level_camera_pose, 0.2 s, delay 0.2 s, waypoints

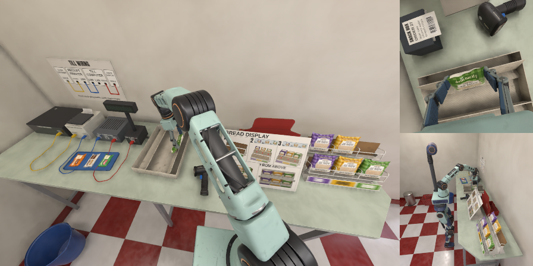R -127 601 556, 22 97 -4, -18 0 -98, 89. Base. Camera 726, 0 70 72, 100 0 0
R468650389522597496482500402089 B500500500

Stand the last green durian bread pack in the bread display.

R471637389522598496482500402089
